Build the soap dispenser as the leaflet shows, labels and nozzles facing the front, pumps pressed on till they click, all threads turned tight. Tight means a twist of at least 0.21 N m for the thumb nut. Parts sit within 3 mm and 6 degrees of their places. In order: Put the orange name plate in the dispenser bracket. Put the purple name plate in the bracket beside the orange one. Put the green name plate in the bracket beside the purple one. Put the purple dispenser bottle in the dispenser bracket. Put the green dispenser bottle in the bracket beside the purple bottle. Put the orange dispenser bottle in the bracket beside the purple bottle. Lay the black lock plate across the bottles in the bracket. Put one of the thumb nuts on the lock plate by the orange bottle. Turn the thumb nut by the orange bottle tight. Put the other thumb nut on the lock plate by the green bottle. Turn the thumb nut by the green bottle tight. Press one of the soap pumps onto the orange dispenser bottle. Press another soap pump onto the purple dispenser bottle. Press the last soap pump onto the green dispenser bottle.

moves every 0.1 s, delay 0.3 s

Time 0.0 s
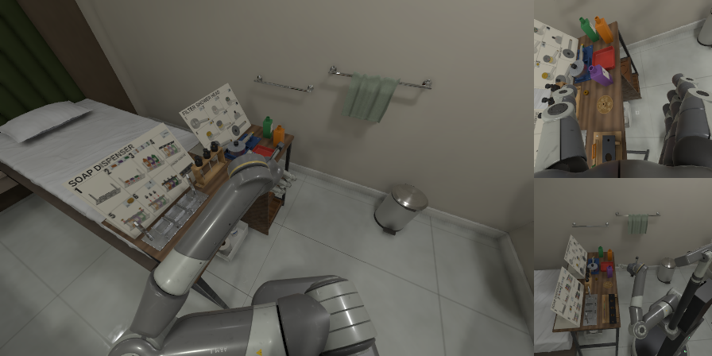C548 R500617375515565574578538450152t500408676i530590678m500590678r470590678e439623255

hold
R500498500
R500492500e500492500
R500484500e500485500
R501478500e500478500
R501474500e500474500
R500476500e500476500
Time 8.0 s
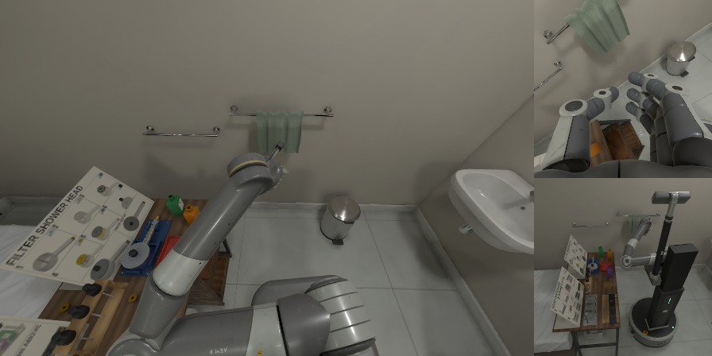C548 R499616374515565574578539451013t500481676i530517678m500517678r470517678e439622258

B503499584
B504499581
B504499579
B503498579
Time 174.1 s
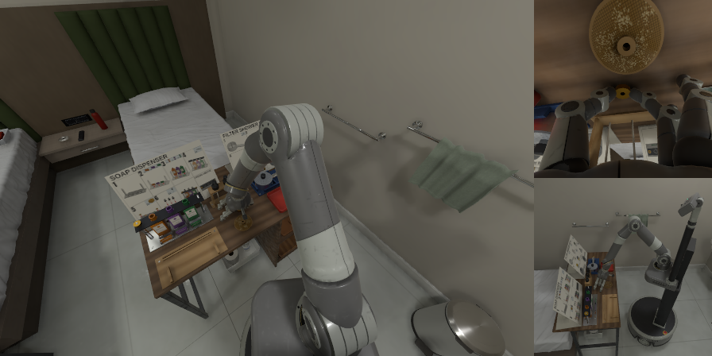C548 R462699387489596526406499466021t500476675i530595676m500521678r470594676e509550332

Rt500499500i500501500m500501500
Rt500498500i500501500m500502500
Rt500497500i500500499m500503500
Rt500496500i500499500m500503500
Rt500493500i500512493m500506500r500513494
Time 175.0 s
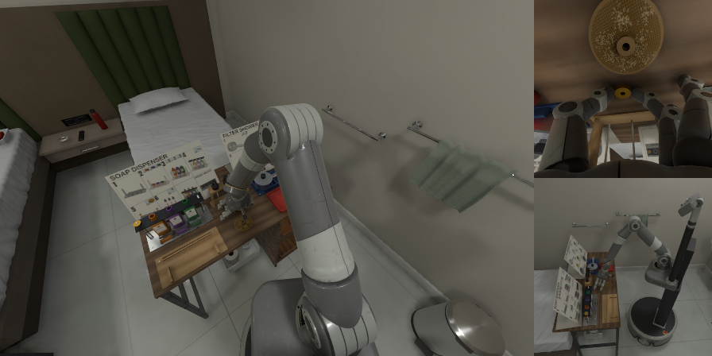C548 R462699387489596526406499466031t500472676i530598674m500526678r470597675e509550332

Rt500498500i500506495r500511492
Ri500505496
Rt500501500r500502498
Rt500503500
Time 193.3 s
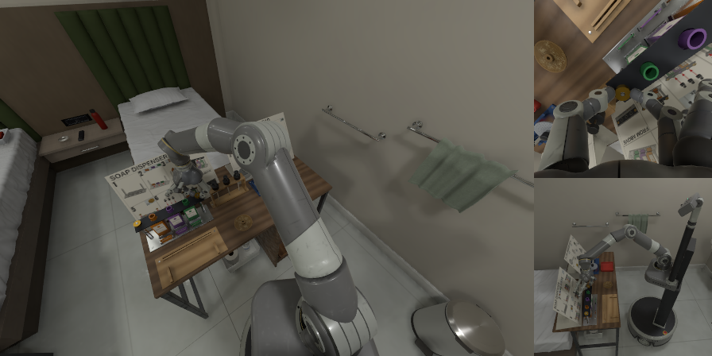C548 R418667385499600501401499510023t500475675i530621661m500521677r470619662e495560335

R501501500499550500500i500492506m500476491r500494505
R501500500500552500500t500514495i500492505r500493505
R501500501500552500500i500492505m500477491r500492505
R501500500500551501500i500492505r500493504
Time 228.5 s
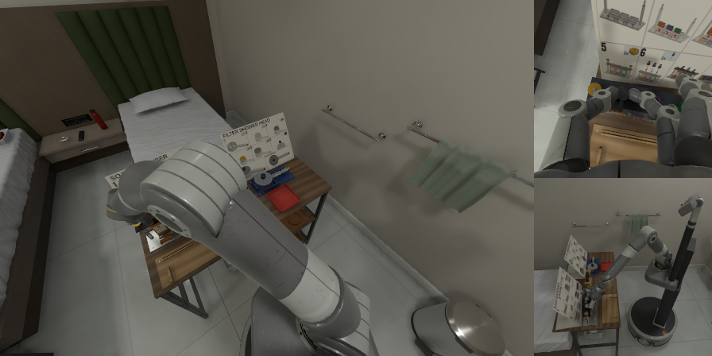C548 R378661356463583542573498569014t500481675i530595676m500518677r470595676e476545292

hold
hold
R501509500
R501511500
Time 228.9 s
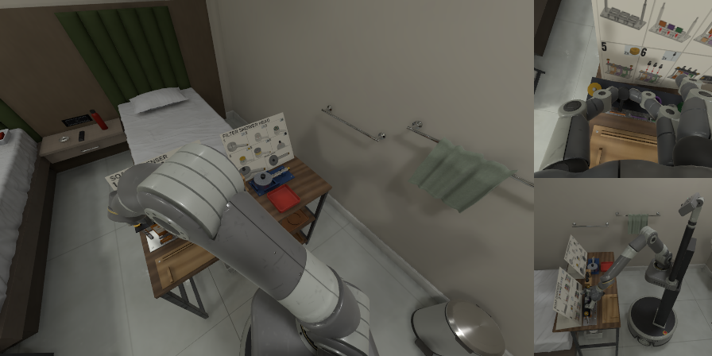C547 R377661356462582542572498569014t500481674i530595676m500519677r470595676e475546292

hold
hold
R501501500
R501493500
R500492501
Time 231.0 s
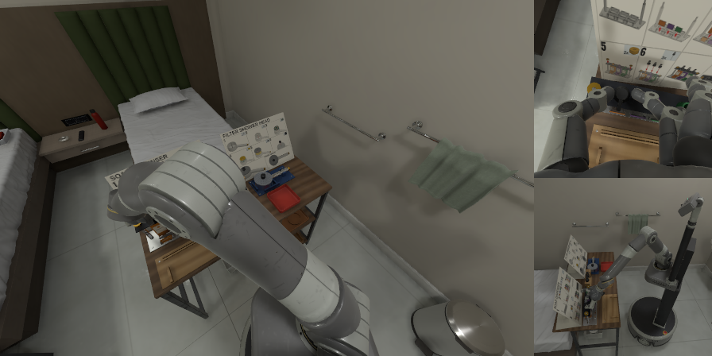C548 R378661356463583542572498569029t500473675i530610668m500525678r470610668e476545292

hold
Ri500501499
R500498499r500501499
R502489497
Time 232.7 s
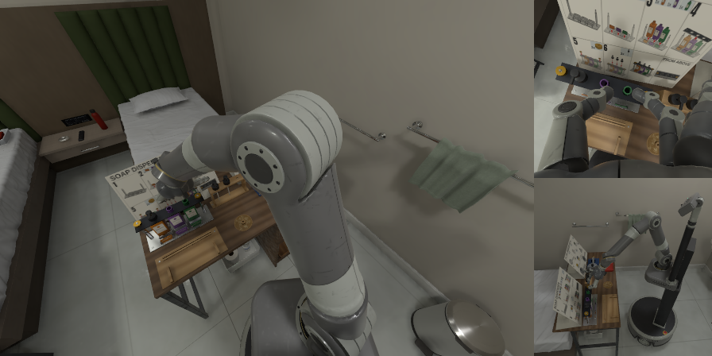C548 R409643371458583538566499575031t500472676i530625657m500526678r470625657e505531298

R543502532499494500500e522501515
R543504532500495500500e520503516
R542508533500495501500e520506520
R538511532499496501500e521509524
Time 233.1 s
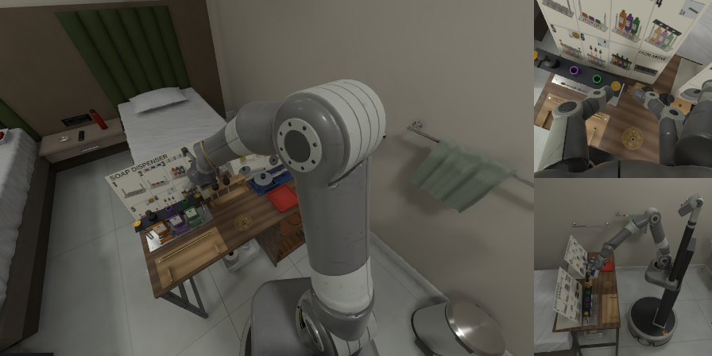C548 R429643385455583535560499580031t500472676i530625657m500526678r470625657e517530303

R531514529500497500500
R522517524500497500500
R509517516
R500515509
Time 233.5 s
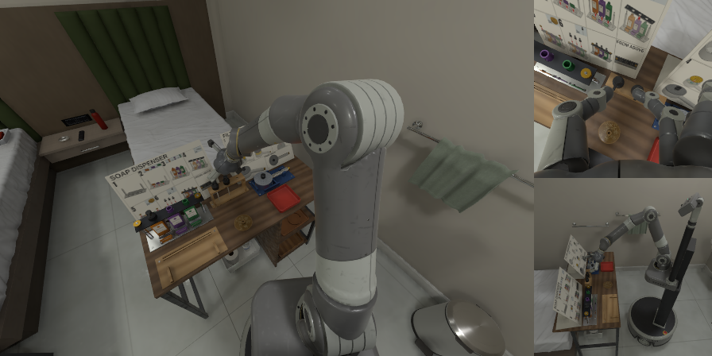C548 R447646399452582531554500584031t500472676i530625657m500526678r470625657e526532312

R497509503
hold
R500500499
hold
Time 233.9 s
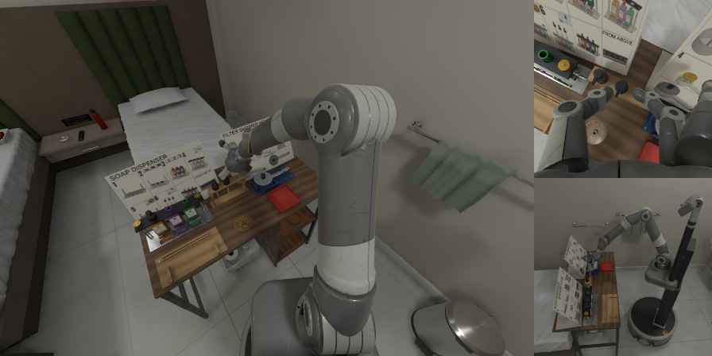C548 R452654407451582529552500586031t500472676i530625657m500526678r470625657e529537321

hold
hold
R498506501t500502500m500496499
R495513503t500506498i500496503m500491497r500496503
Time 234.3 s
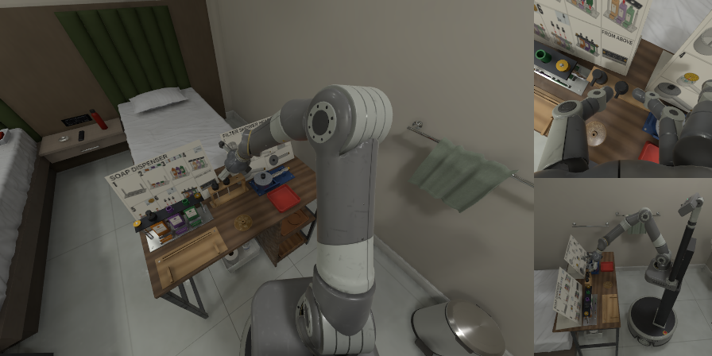C548 R452654407451582529552500585031t500472676i530625657m500526678r470625657e529537321

R493517504t500502499i500499500m500496499r500500501
R493516504t500501500i500501499m500501500r500501499
R494513503t500499501
R495511502500501500500m500503501
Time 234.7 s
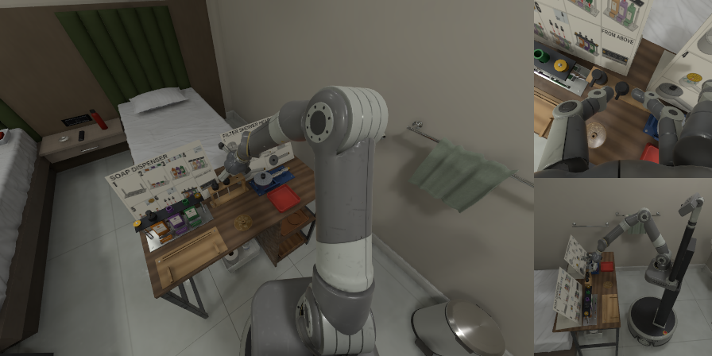C548 R451657408452582529552500585026t500473676i530624658m500523677r470624658e529539323

R498507501
hold
hold
Rt500504500m500496500
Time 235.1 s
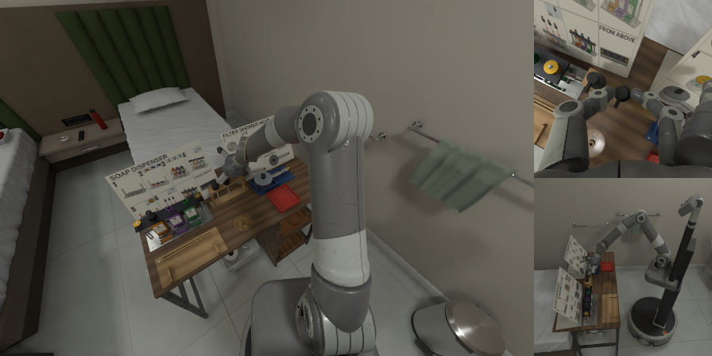C548 R448663409452582529552500585026t500474676i530625656m500523677r470624657e527542328

Rt500505500m500495500
Rt500505500
Rt500505500m500495500
Rt500501500m500499500
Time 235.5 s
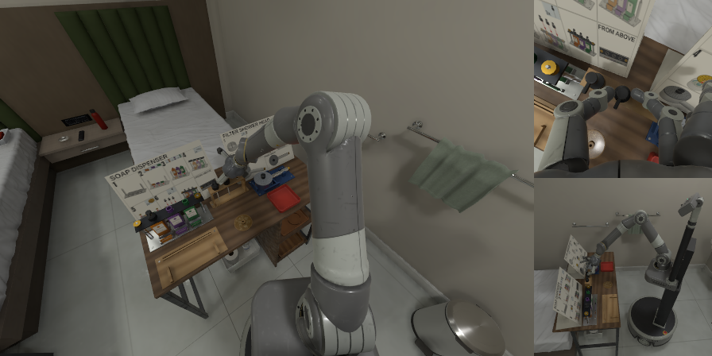C548 R448664409452582530553500585026t500474676i530625656m500523678r470625657e527543328

Rt500507497i500497503m500489496r500497503
Rt500513494i500493506m500478490r500494505
Rt500518492i500493506m500471486r500493506
Ri500492506m500473487r500492506
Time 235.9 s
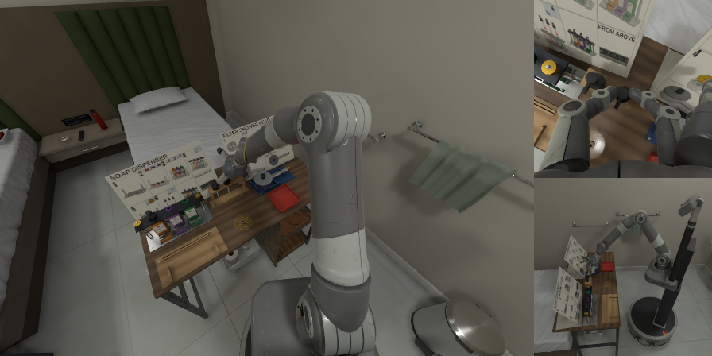C548 R448664409452582530553500585018t500478676i530625656m500520678r470625657e527543328

Rt500517493i500492506m500473488r500492506
Ri500492506r500492506
Ri500492505r500492505
Ri500492505r500492505
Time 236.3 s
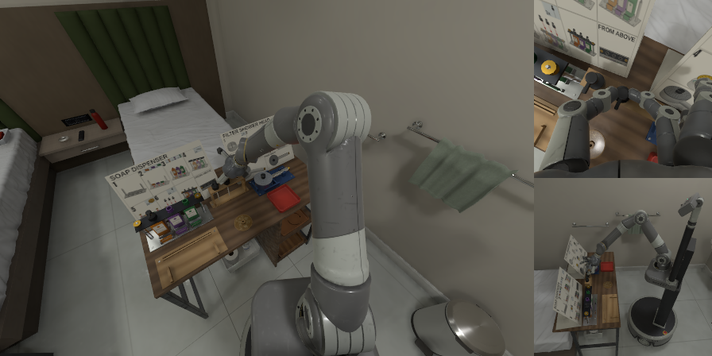C548 R448664409452582530553500585014t500480675i530617663m500517677r470617663e527543328

R500498500i500492505r500492505
R500487500i500492505r500492505
R500474500i500492505r500492504
R500461500i500494503r500493504
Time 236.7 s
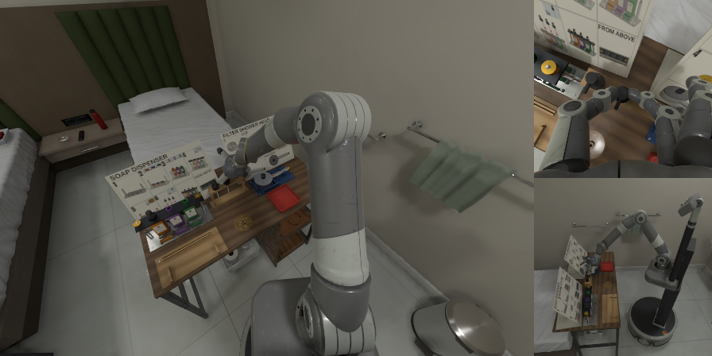C548 R448664409452582530553500585014t500480675i530607670m500517677r470607670e527543328

R500453500r500494503
R501449500
R500450499i500498501
R497457498
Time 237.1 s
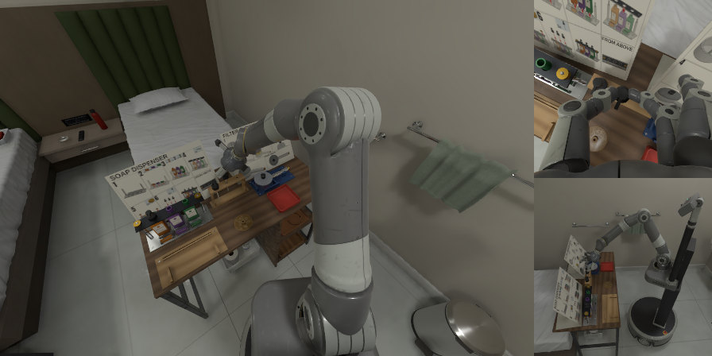C548 R448651409452582530553500585014t500480675i530598675m500517677r470598675e526538322

R493466495
R483472487
R471476478
R462481471
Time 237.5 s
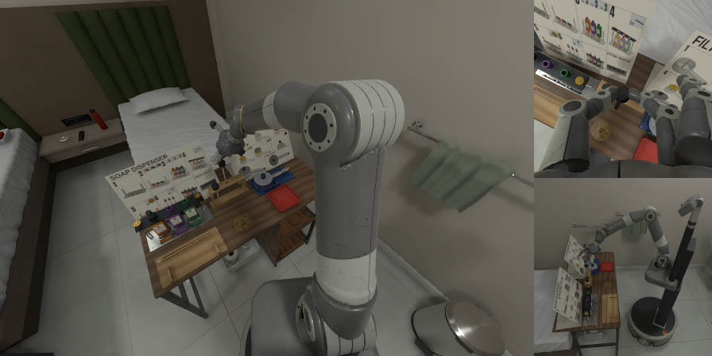C548 R447630408452582530553500585014t500480675i530596676m500517677r470595676e526532311

R458486468
R458490467501499500500
R458493467
R457496466
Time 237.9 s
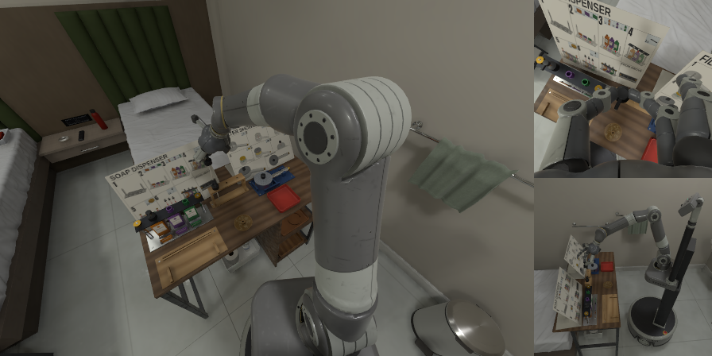C548 R434621398452582530553500585014t500480675i530596676m500517677r470595676e522529303

R456499466
R456503466
R457506467
R461512470
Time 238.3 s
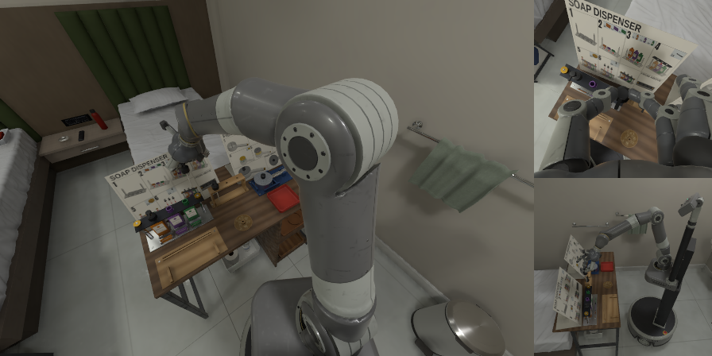C548 R415618383452582530552499585014t500480675i530596676m500517677r470595676e516528298

R467517474
R479519484501500500500
R490517492
R498510497
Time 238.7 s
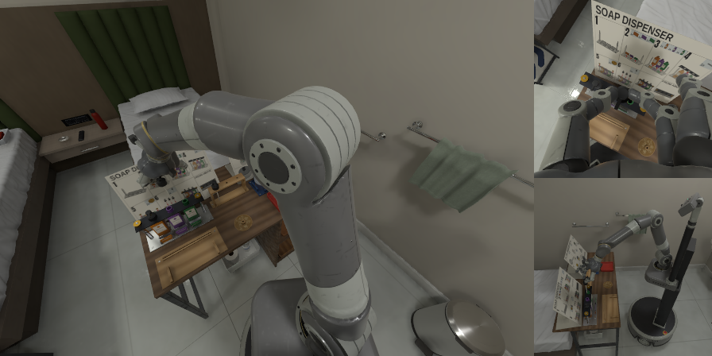C548 R397622369452582530552500585014t500480675i530596676m500517677r470595676e508530296

hold
R501500500
hold
R500502500
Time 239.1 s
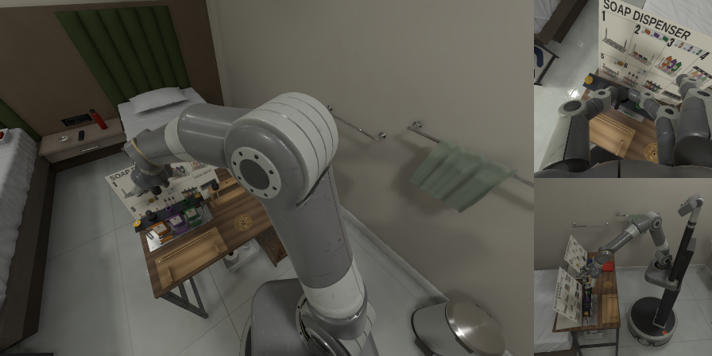C548 R393628366452582531552499585014t500480675i530596676m500517677r470595676e503531296

R500510500
R500520501
R499531501
R499538501
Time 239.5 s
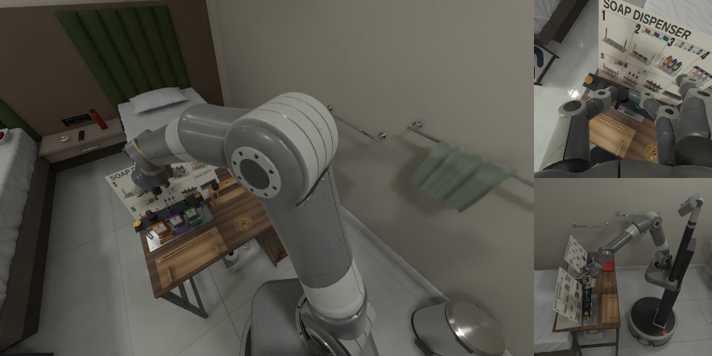C548 R393630366452582531552499585014t500480675i530596676m500517677r470595676e502532297

R500541500
R501538500
R501529500
R500520499
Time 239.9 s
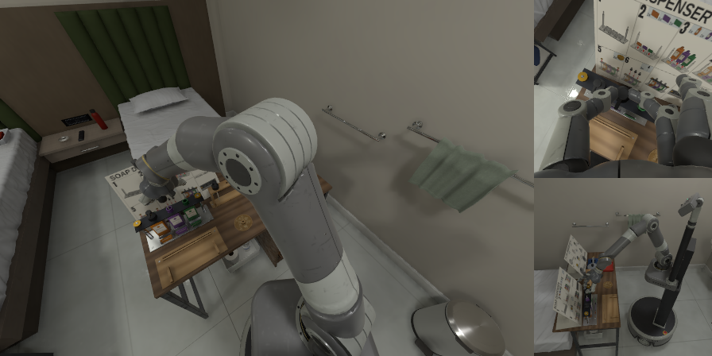C548 R393644366452582530552499585014t500480675i530596676m500517677r470595676e498534300

R500510500
R501503500
hold
hold
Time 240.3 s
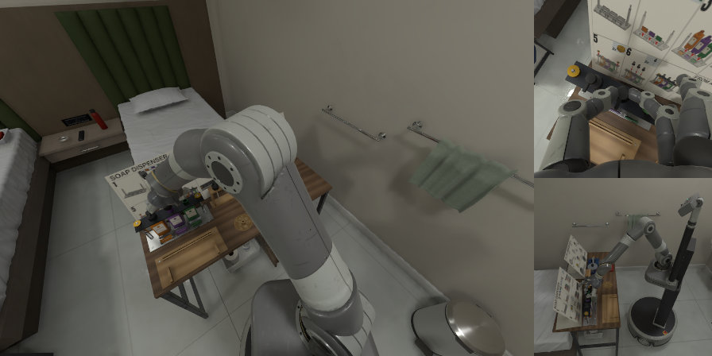C548 R392655366452582530552499585014t500480675i530596676m500518677r470595676e493538303

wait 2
Rt500524489m500463480
R500501500t500525488m500461478
R500502499t500526488i500499500m500460478
R500504499
R500505500
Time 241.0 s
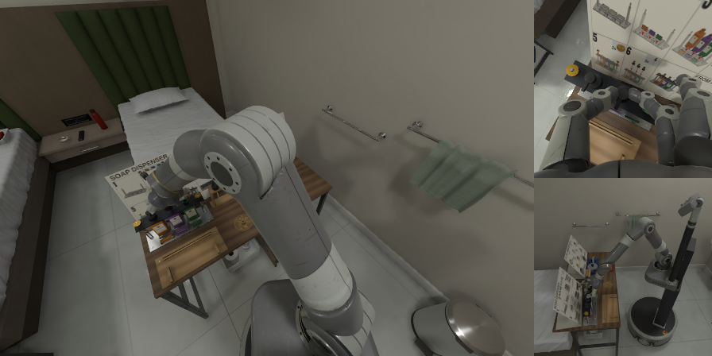C548 R393656366452582531552499585014t500480675i530596676m500518677r470595676e492539303

R500505500
R500505500
R501505500
R501504500
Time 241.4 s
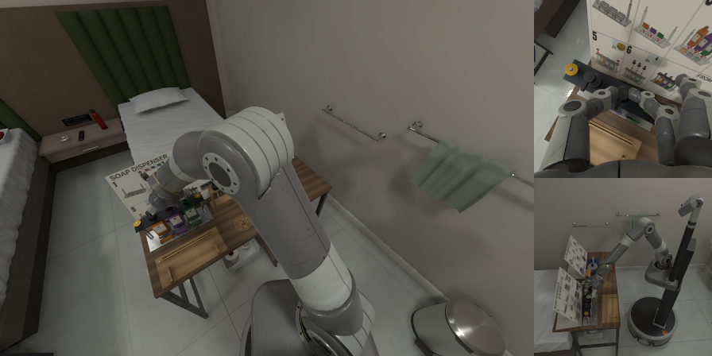C548 R393657366452582531552499585014t500480675i530594676m500518677r470595676e492539303

hold
hold
hold
hold
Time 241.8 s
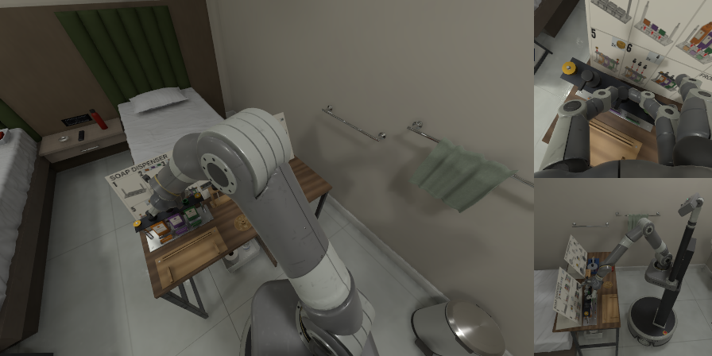C548 R393659366452582531552499585014t500480675i530594676m500518677r470595676e491540304

R500504500
R500508500
R500509500
R501510500
hold
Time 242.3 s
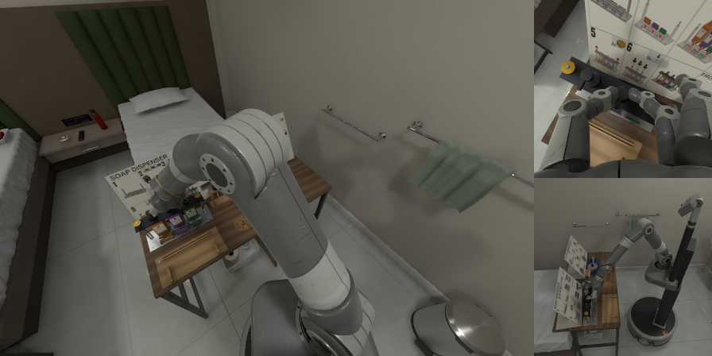C548 R392660366452582531552499585014t500480675i530594676m500518677r470595676e490540304

hold
hold
R501501500
R501494500
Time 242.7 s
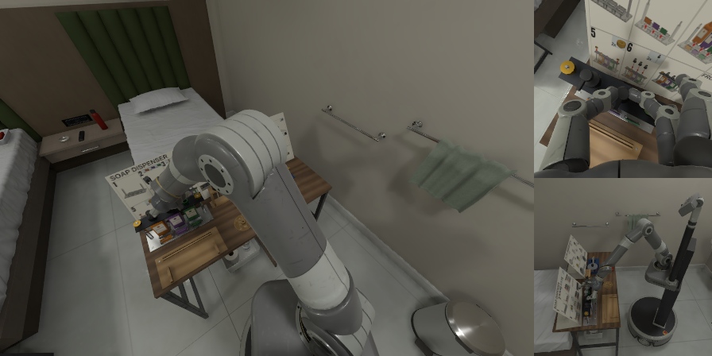C547 R392661366451581531552498586014t500481675i530594676m500518677r470595676e489541305

R500494500
hold
R500495500
hold
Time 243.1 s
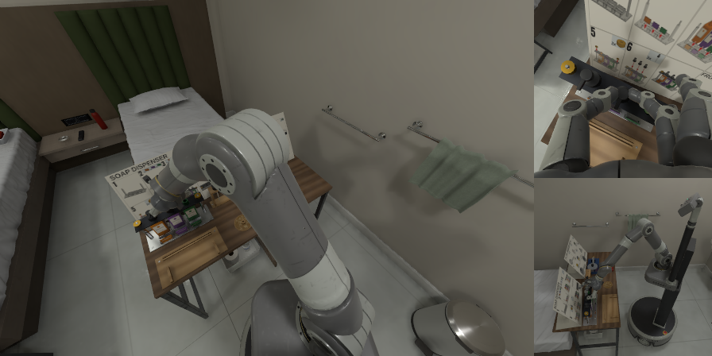C548 R393660366452582530552499585014t500480675i530594676m500518677r470595676e491540304

R500496500
R500498500
R500500500t500520492m500469485
R500501500t500507498m500489496
Rt500499500m500501500
Rt500498500m500502500
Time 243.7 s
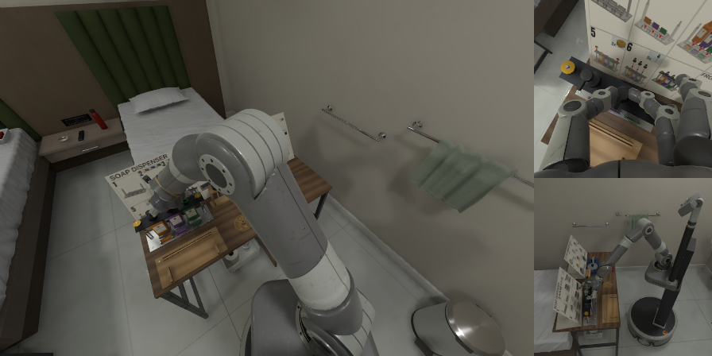C548 R393660366452582531552499585014t500480675i530594676m500518677r470595676e490540304

Rt500497500m500503500
Rt500496500m500503500
Rt500494500i500515492m500505500r500514492
Ri500520489r500517491
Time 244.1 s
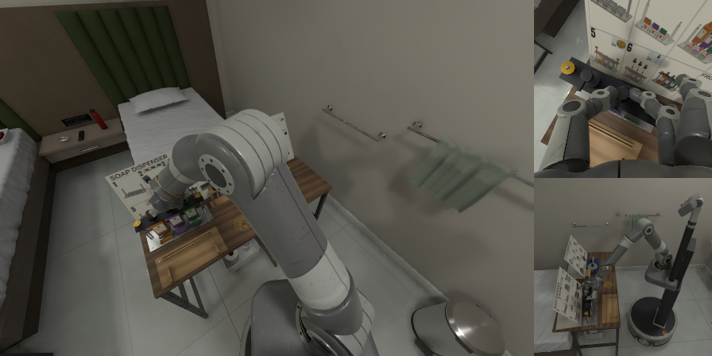C548 R392660366452582531552499585019t500478676i530594676m500520678r470595676e490540304

Rt500497500i500520488r500517490
Ri500516489r500516489
Ri500511491m500501500r500512491
Ri500508494r500510492
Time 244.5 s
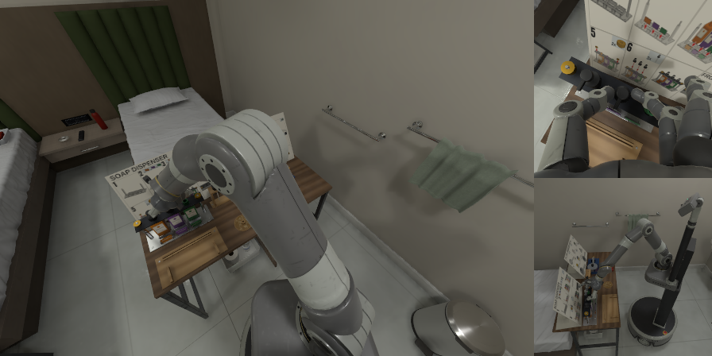C548 R393660366452582531552499585029t500473676i530610669m500525678r470609669e490540304

Ri500503497
Ri500504497
Ri500502498
R501498500r500501499
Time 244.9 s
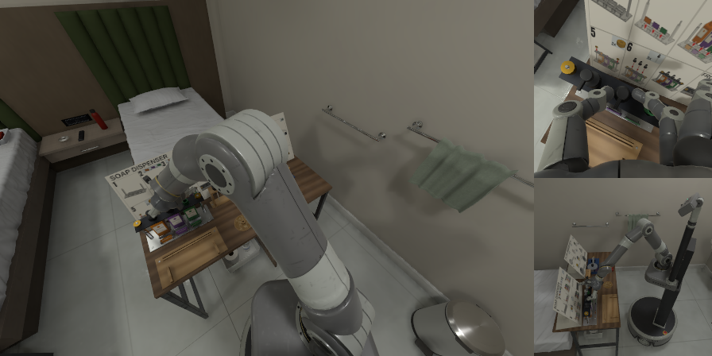C548 R393660366452582531552499585030t500472676i530622660m500526678r470623659e490540304

R503488498
R507478497i500503497
R512472498
R519472503
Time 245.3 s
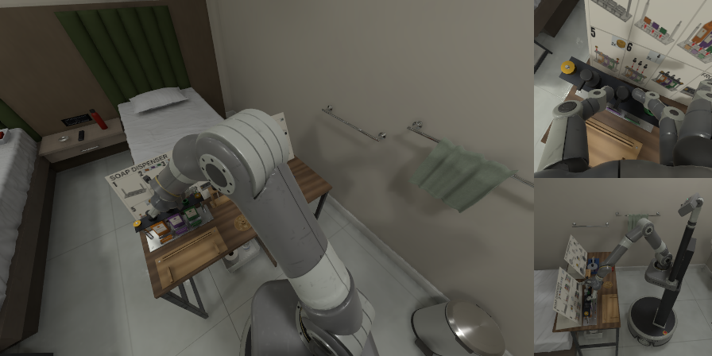C548 R393660366452582531552499585031t500472676i530622659m500526678r470624658e490540304

R530476513e533488504
R539480520e537489508
R545486526499500500500e533491506
R546492528e528494505
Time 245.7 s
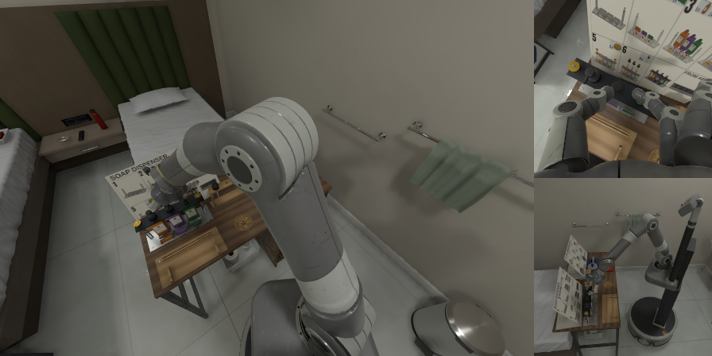C547 R400648366452582531552499585031t500472676i530622659m500526678r470623658e499535301

R545497530e526497509
R544500532e526500513
R544505533499499500500e524503517
R540510532e522506520
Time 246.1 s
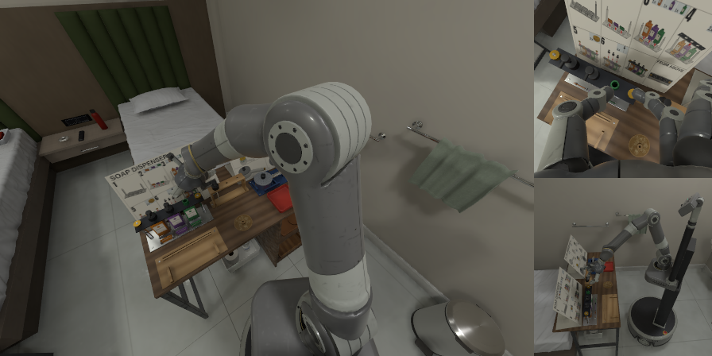C548 R419643378452582531552499585031t500472676i530622659m500526678r470623658e513530303

R531515529e517509523
R521520524e510511524
R508520517e503511521
R498517509e497510516
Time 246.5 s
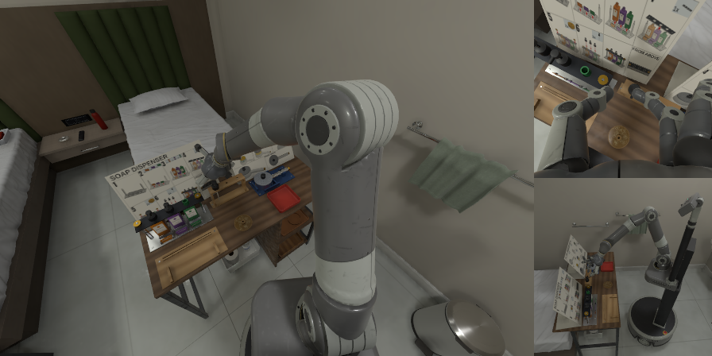C548 R437646392451582530551500586031t500472676i530622659m500526678r470623658e524531310

R496510503e496506507
Re498502501
R501500500500501500500
hold
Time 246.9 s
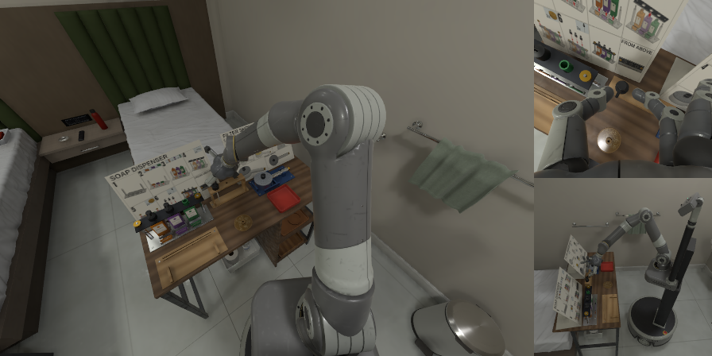C548 R440654398451582529551500586031t500472676i530622659m500526678r470623658e526536319

R500501500i500503498
R498506501t500504499i500502498m500494498r500500499
R496512503t500502500i500502498m500498500r500501499
R494516504t500505499i500499501m500493498r500501499
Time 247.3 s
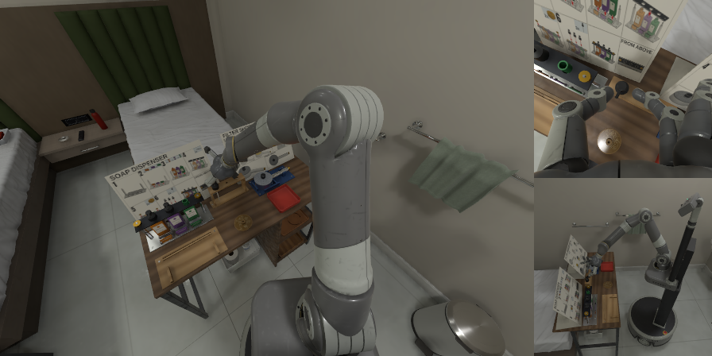C548 R440654398452582529552500585031t500472676i530623659m500526678r470623658e525537319

R493517504t500499500i500501499m500502501r500504496
R494515503500501500500t500499501m500501501r500505496
R496511503
R498506502
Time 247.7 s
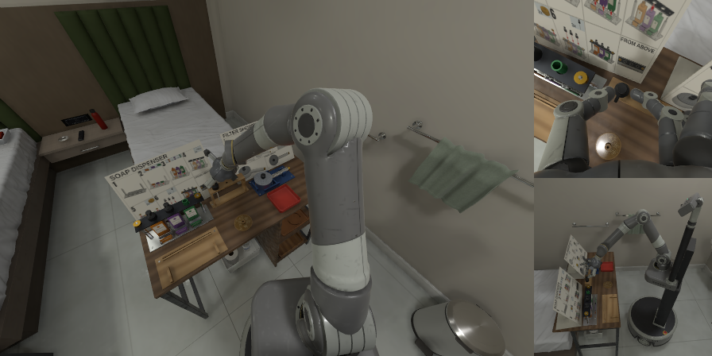C548 R438659400452582529552500585023t500475675i530624658m500521677r470621660e524539323

Rr500501499
hold
R500500499t500505500m500496500
Rt500506500m500495500
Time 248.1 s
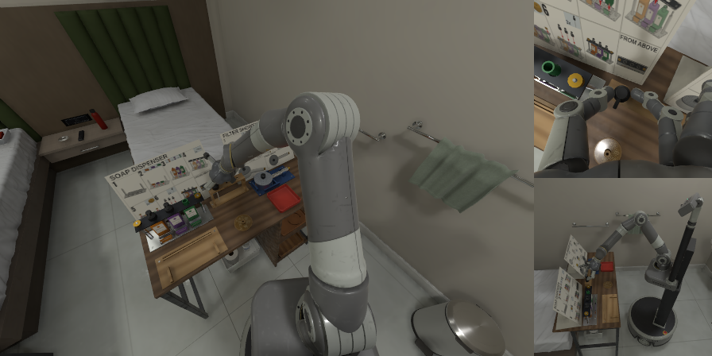C548 R436664401452583530553500585027t500473676i530625657m500524678r470625656e521542326

Rt500506500m500495500
Rt500506500m500495500
Rt500504498i500499501m500495498r500499501
Rt500510495i500494505m500484493r500495504
Rt500517493i500493506m500474488r500493506
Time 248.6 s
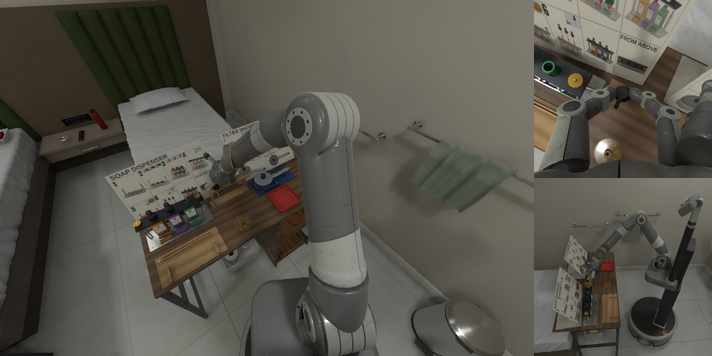C548 R436664401452582530553500585019t500478676i530625657m500520678r470625657e521542326

Rt500518492i500492506m500472487r500493506
Ri500492506m500472487r500492506
Rt500518492i500492506r500492506
Ri500492505r500492506
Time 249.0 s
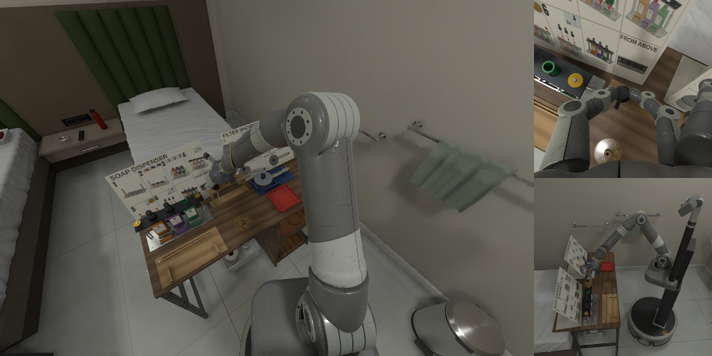C548 R436664401452583530553500585015t500480675i530620660m500518677r470621660e521542326

Rt500517493i500492505r500492505
Ri500492505r500492505
R500498500i500492505r500493504
R500488500i500492505r500492504
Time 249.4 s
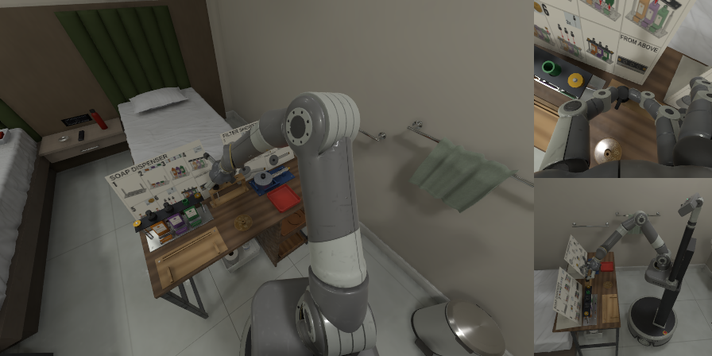C548 R436664401452582530553500585014t500481675i530611667m500518677r470612667e521542326

R500477500i500492504
R501465500r500494503
R501457500r500495502
R500452500i500497501r500495502
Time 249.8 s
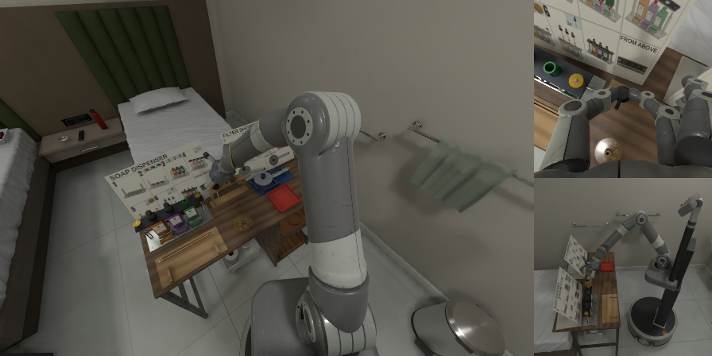C548 R436660401452582530553500585014t500481675i530600674m500518677r470601673e522540323

R500452499
R499457499
R497464497
R489469491
